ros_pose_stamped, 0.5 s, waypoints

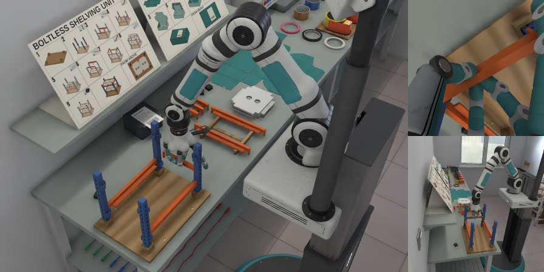R 479 106 122, 0 -2 -100, -1 100 -2, 7, tips 0 -13 145, 89 -29 145, 6 9 145, -6 9 145, -89 -29 145. Base. Camera -273 1051 1417, 41 -59 -70, -82 -57 1
pose: {position: {x: 0.4785, y: 0.1063, z: 0.1217}, orientation: {x: -0.003, y: 1.000, z: -0.008, w: 0.000}}
gripper: {position: 0.0070}
thumb: {thumb_x: 0.0000, thumb_y: -0.0126, thumb_z: 0.1450}
index: {index_x: 0.0888, index_y: -0.0287, index_z: 0.1454}
middle: {middle_x: 0.0063, middle_y: 0.0089, middle_z: 0.1450}
ring: {ring_x: -0.0062, ring_y: 0.0091, ring_z: 0.1449}
little: {little_x: -0.0890, little_y: -0.0292, little_z: 0.1450}
base: {forward: 0.0000, left: 0.0000, turn_left: 0.000}

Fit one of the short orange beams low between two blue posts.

pose: {position: {x: 0.4798, y: 0.1173, z: 0.1219}, orientation: {x: -0.040, y: 0.999, z: -0.013, w: 0.002}}
gripper: {position: 0.0082}
thumb: {thumb_x: 0.0000, thumb_y: 0.0128, thumb_z: 0.1260}
index: {index_x: 0.0887, index_y: -0.0288, index_z: 0.1455}
middle: {middle_x: -0.0027, middle_y: -0.0121, middle_z: 0.1300}
ring: {ring_x: 0.0027, ring_y: -0.0109, ring_z: 0.1299}
little: {little_x: -0.0888, little_y: -0.0290, little_z: 0.1452}
